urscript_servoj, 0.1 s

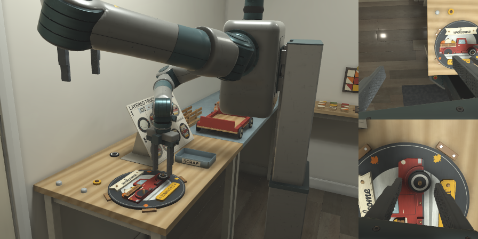R joints 68 11 -107 120 -120 84 40, 360 25 59, 0 0 -100, -96 28 0, 62. L joints 111 60 -84 117 111 -106 61, 485 330 479, 0 0 -100, 0 -100 0, 128. Torso joints 828. Base. Camera -116 1121 636, 33 -90 -29, -93 -36 2
servoj([1.1854, 0.1970, -1.8680, 2.0868, -2.0907, 1.4574, 0.6894]) # right
rq_move(132) # right
servoj([1.9448, 1.0402, -1.4745, 2.0371, 1.9378, -1.8509, 1.0589]) # left
rq_move(0) # left
set_torso([0.828])
set_base([0.000, 0.000, 0.0000])

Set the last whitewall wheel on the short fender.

servoj([1.2433, 0.1699, -1.8294, 1.9858, -2.0003, 1.4308, 0.5222]) # right
servoj([1.9443, 1.0404, -1.4747, 2.0360, 1.9372, -1.8509, 1.0576]) # left
set_base([0.000, 0.000, 0.0003])
